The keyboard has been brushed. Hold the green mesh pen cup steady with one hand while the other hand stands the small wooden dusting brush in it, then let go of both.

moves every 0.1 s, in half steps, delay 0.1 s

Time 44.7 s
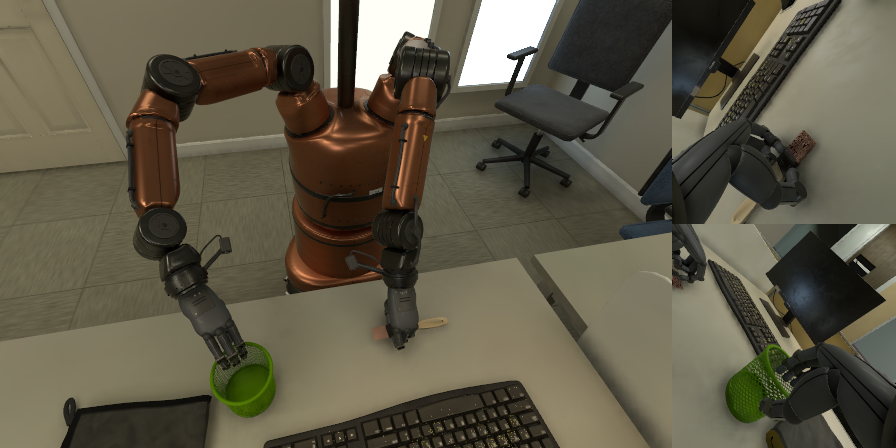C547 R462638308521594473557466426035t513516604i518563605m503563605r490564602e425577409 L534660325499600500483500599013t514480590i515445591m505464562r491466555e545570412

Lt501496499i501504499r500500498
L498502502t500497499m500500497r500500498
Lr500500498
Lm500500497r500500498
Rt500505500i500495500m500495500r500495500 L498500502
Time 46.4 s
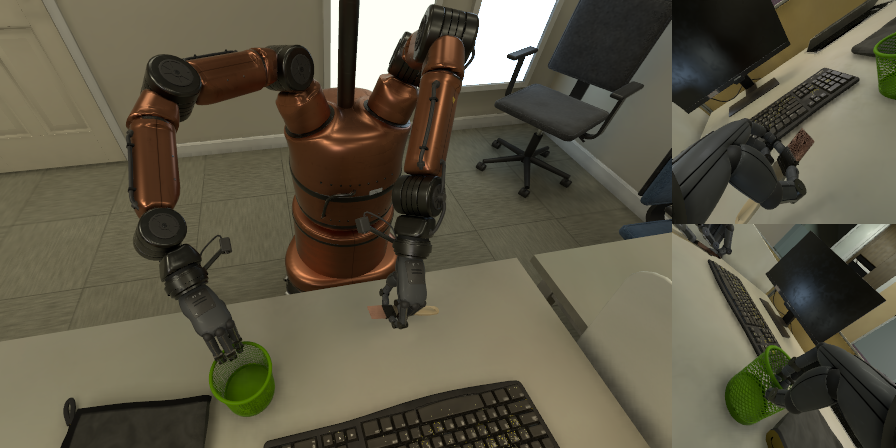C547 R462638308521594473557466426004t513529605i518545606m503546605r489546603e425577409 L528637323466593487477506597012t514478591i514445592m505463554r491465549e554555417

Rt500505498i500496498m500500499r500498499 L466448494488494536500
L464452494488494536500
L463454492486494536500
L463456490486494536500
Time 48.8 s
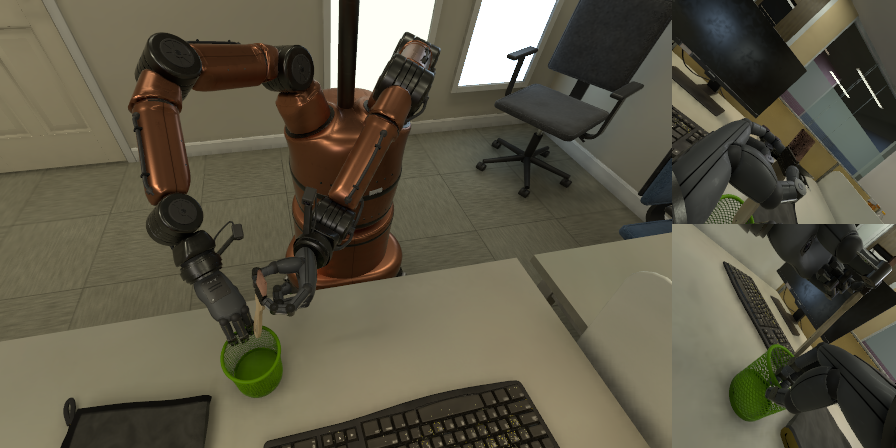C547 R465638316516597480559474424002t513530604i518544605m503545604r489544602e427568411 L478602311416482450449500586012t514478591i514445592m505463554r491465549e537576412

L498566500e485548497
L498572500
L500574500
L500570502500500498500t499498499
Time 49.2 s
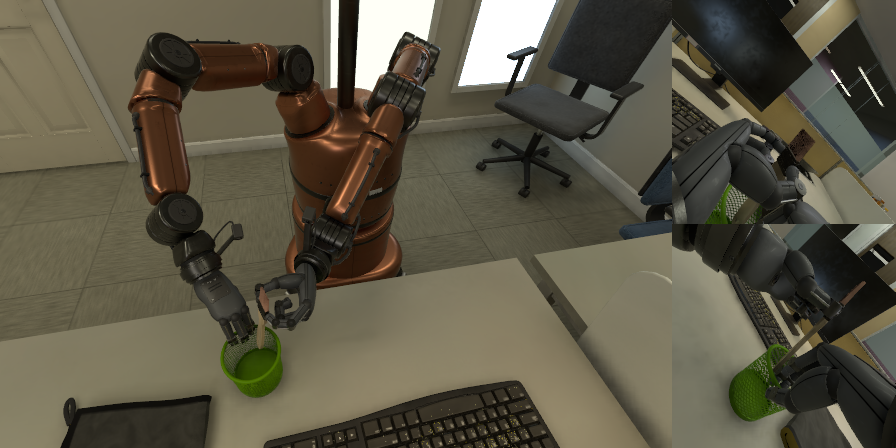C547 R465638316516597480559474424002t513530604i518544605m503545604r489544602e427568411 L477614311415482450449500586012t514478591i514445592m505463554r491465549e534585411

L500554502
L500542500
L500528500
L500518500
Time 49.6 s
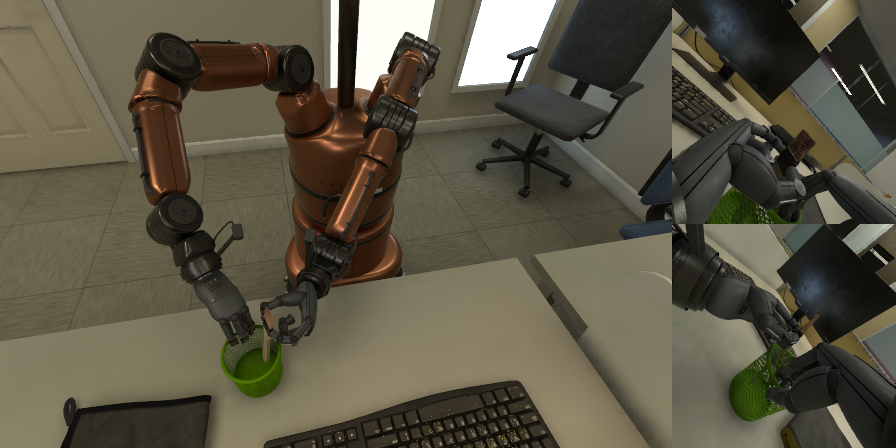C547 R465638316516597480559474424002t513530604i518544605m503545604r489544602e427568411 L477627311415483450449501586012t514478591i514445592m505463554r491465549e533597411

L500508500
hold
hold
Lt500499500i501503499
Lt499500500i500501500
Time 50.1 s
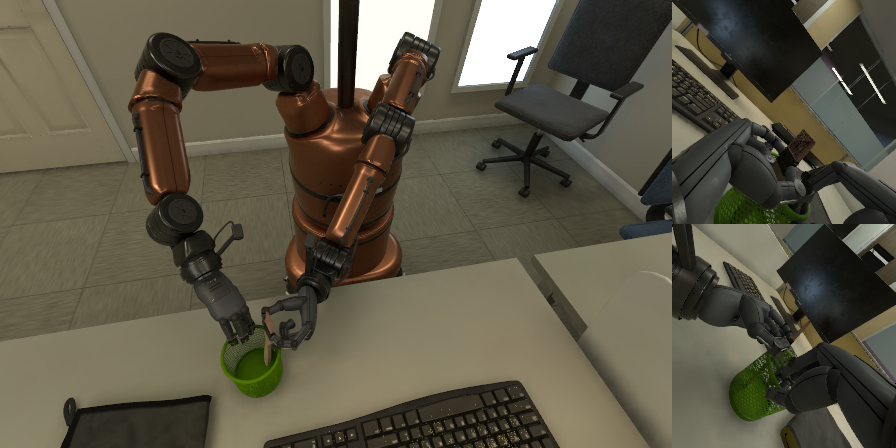C547 R465638316516597480559474424002t513530604i518544605m503545604r489544602e427568411 L477630311415483450449501586012t514478591i514445592m505463554r491465549e533600412

Lt500502500i500498500
Lt499504500i499496500
Lt499509500i498489499m500500502r500501502
Lt499510500i499488500m500501505r500501504
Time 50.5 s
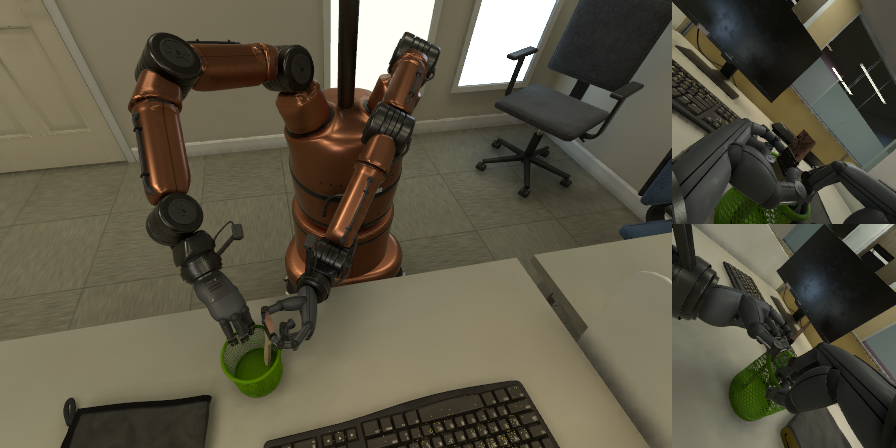C547 R465638316516597480559474424002t513530604i518544605m503545604r489544602e426568411 L477630311415483450449500586015t513480591i514442592m505463554r491465549e533600412

Li499492500m500500505r500501505
Lt500503500m500500505
Lm500500504r500500503
hold
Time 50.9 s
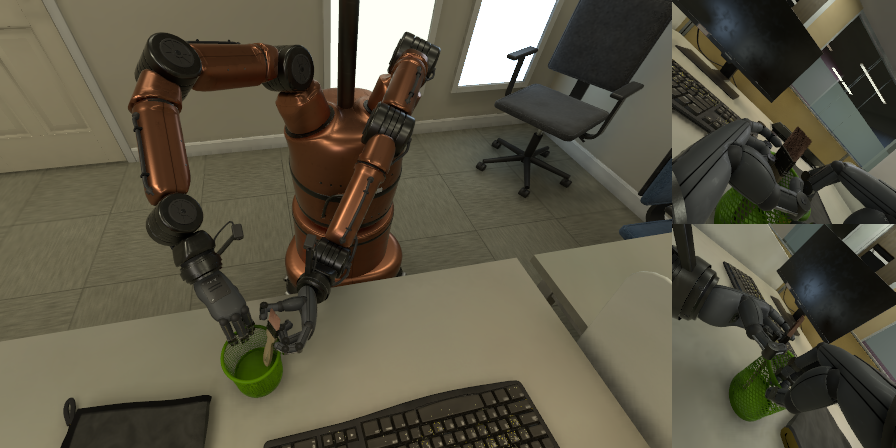C547 R465638316516597480559474424002t513530604i518544605m503545604r489544602e426568411 L477630311415483450449500586030t512490591i513432592m505463559r491466554e533600412

hold
hold
R500500500t499502499i500498499 L503500503
Rt500499500i500499500r500499500 L506500507
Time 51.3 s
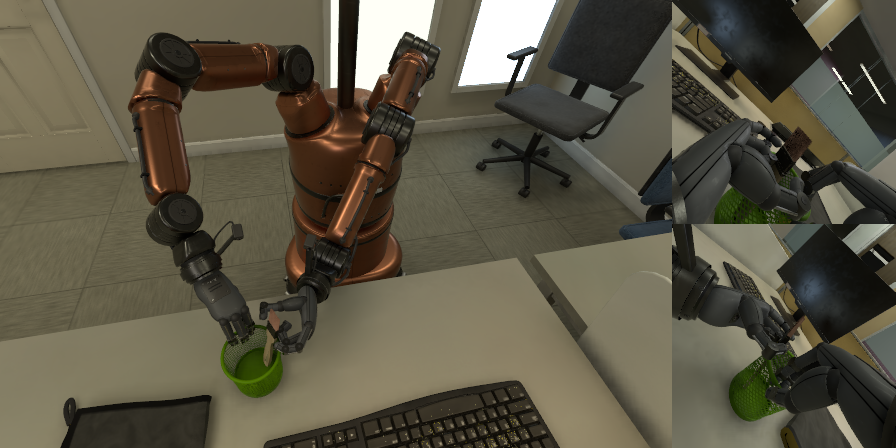C547 R465638316516597480559474424002t513530604i518544605m503545604r489544602e426568411 L477630311415483450449500586030t513490591i513432592m505463562r491466555e533600412

Rt500498500i500502500m500502500r500502500 L517498512
Rt500496500i500505500m500505500r500504500 L529494518
Rt500490500i501513500m500512501r500514500 L543488525
Ri500514500m500512501r500511500 L550480530
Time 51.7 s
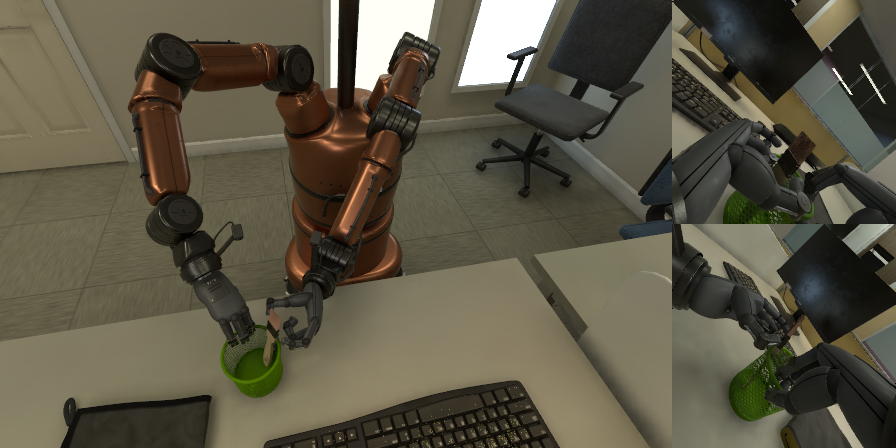C547 R465638316516597480559474424006t513527604i518546605m503547604r489545602e427568410 L480629313415483450449500586030t513490591i513432592m505463562r491466555e536595411

Rt500495500i499510500 L557470532
R500494502i499504500r500505500 L557466532e539430501
R497478505 L552462529500502500500e532434505
R491460512t499500500 L545462525e533440509
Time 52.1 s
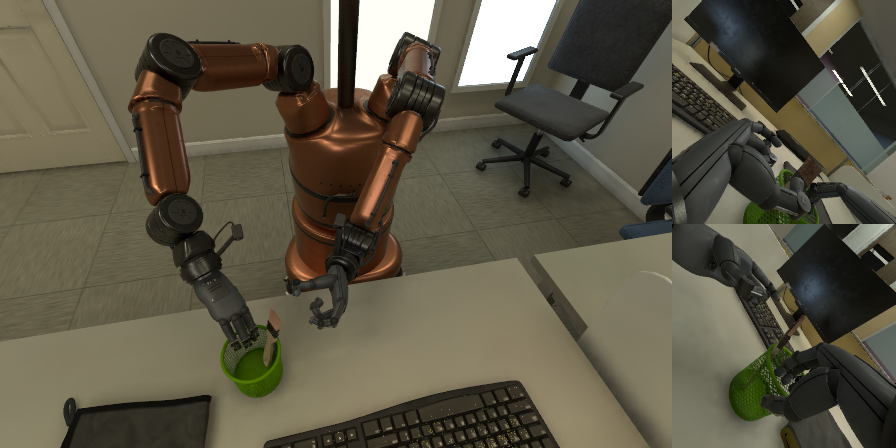C547 R465638316516597480559474424026t513520604i518559605m503558605r489557602e426568411 L492624320415483450449500586030t513490591i513432592m505463562r491466555e544580409

R483442522 L535468519
R477434532 L526476515
R467436543 L514486507
R462446550 L505494503
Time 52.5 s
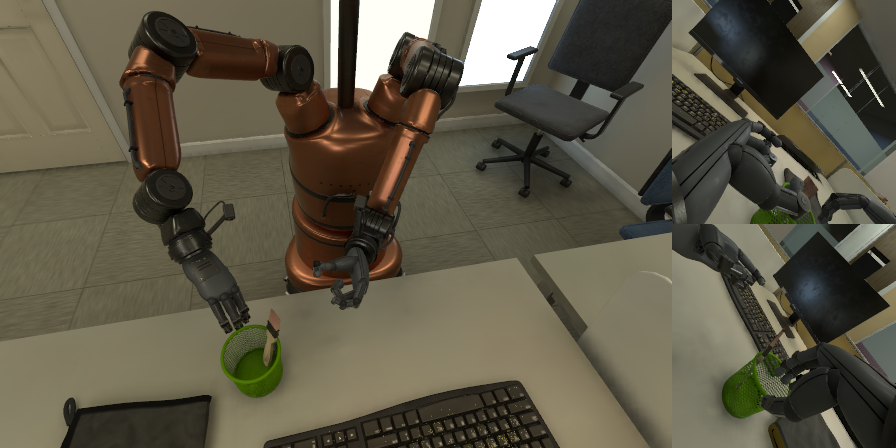C547 R462627320516597479559474424027t512520604i518559605m503559605r489559602e425560416 L500617324415483450449500586030t513490591i513432592m505463562r491466555e550570411

R462460548
R469474542
R482486527
hold
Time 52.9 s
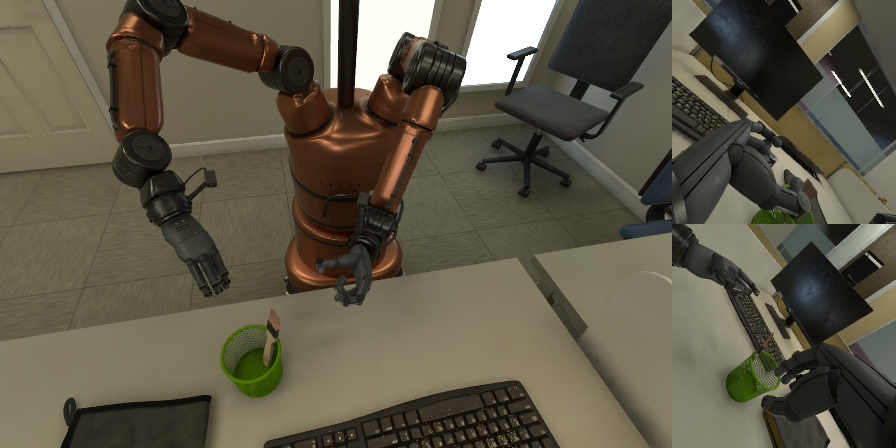C547 R454618330516597479559474423027t512520604i518559605m503559605r489559602e420551427 L501617324415483450450500586030t513490591i513432592m505463562r491466555e551570411

hold
hold
hold
hold
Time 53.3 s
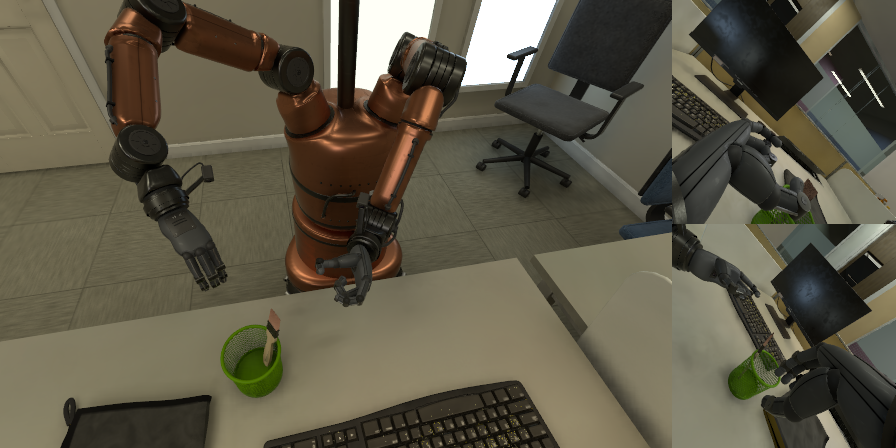C547 R454617331516597480559474423027t512520605i518559605m503559605r489559602e419551428 L500617324415483450450500586030t513490591i513432592m505463562r491466555e551570411

R500500500
hold
hold
hold
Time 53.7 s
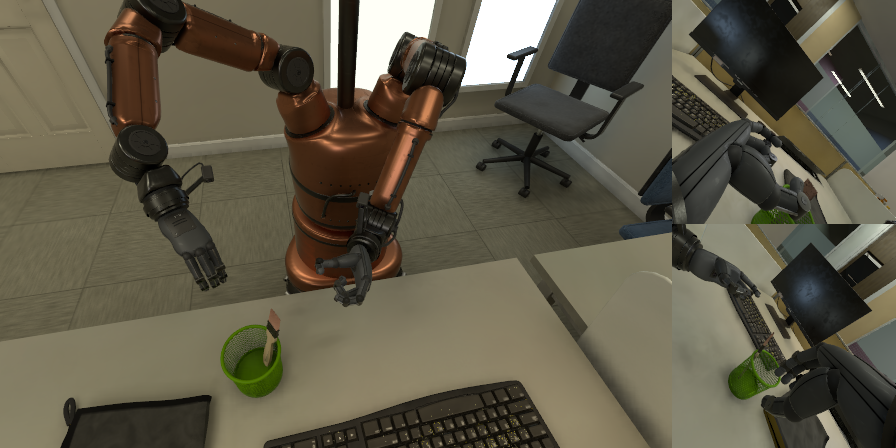C547 R454617331516597480559474423027t512520605i518559605m503559605r489559602e419551428 L500617324415483450450500586030t513490591i513432592m505463562r491466555e551570411

hold
hold
hold
hold
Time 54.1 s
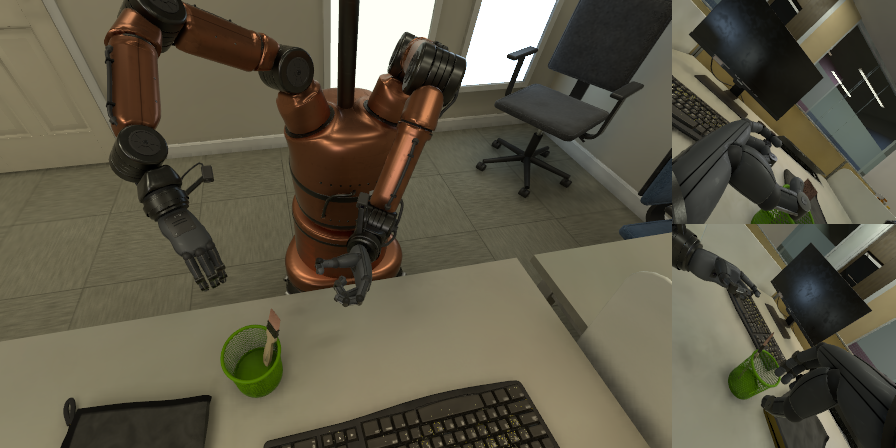C547 R454617331516597480559474423027t512520605i518559605m503559605r489559602e419551428 L500617324415483450450500586030t513490591i513432592m505463562r491466555e551570411

done
